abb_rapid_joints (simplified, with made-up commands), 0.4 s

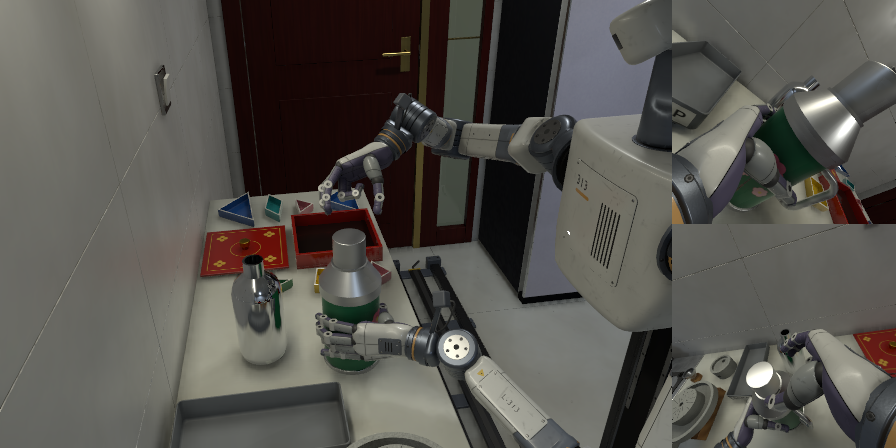R joints 44 69 -25 134 -114 61 -88, 491 -180 300, 21 74 -63, 96 -27 0, 75, tips 15 2 125, 24 92 125, 6 92 125, -10 40 66, -22 39 60. L joints 23 19 -60 109 -31 -32 145, 506 -123 112, 28 -96 -9, -96 -28 0, 96, tips -1 17 119, 22 -114 118, 4 -115 118, -14 -113 116, -31 -125 83. Torso joints 638. Base. Camera 637 697 750, -11 -87 -48, -99 15 -4
T_ROB_R: MoveAbsJ [43.6,68.7,-25.3,134.4,-113.9,61.5,-87.8], v10, fine, tool0;
T_ROB_R: g_MoveTo 75.3;
T_ROB_R: Set_thumb [15.1,2.0,124.8];
T_ROB_R: Set_index [23.9,92.4,125.4];
T_ROB_R: Set_middle [6.2,92.3,125.3];
T_ROB_R: Set_ring [-9.9,40.0,66.5];
T_ROB_R: Set_little [-21.6,39.1,60.2];
T_ROB_L: MoveAbsJ [23.1,18.6,-60.3,108.6,-30.7,-32.5,145.4], v10, fine, tool0;
T_ROB_L: g_MoveTo 96.0;
T_ROB_L: Set_thumb [-1.3,16.5,118.8];
T_ROB_L: Set_index [22.2,-114.0,118.3];
T_ROB_L: Set_middle [3.9,-114.7,118.2];
T_ROB_L: Set_ring [-14.0,-112.7,115.6];
T_ROB_L: Set_little [-30.7,-125.0,83.4];
Set_torso [638.2];
Set_base [0.0,0.0,0.0];

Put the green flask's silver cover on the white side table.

T_ROB_R: MoveAbsJ [43.6,68.8,-25.2,134.6,-113.9,61.5,-87.7], v10, fine, tool0;
T_ROB_R: g_MoveTo 75.6;
T_ROB_R: Set_thumb [15.3,1.7,124.8];
T_ROB_R: Set_index [23.8,92.6,125.4];
T_ROB_R: Set_middle [7.0,92.6,125.3];
T_ROB_R: Set_ring [-10.0,40.0,66.6];
T_ROB_R: Set_little [-21.4,39.1,60.2];
T_ROB_L: MoveAbsJ [23.0,18.6,-60.3,108.8,-30.7,-32.7,145.3], v10, fine, tool0;
T_ROB_L: g_MoveTo 86.2;
T_ROB_L: Set_thumb [0.2,-8.2,122.8];
T_ROB_L: Set_index [21.4,-85.4,124.8];
T_ROB_L: Set_middle [3.9,-89.6,124.3];
T_ROB_L: Set_ring [-12.7,-85.8,120.9];
T_ROB_L: Set_little [-31.0,-125.3,82.8];
Set_base [0.0,-0.2,0.0];
